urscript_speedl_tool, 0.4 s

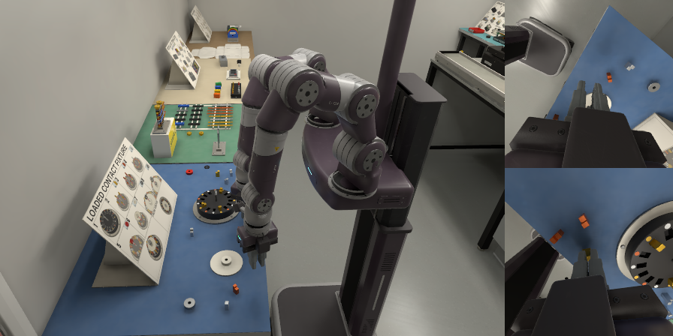R -19 832 940, 0 100 0, -91 0 42, 7. L 13 756 665, 0 100 0, -92 0 -39, 14. Base. Camera 877, 0 56 83, 100 0 0

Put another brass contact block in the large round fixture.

speedl(in_tool([-0.037, 0.177, -0.150, 0.00, 0.01, 0.15]), a=5) # right
rq_move(255) # right
speedl(in_tool([-0.001, 0.001, 0.000, 0.00, 0.00, 0.00]), a=5) # left
rq_move(217) # left
set_base([0.000, 0.000, 0.000])
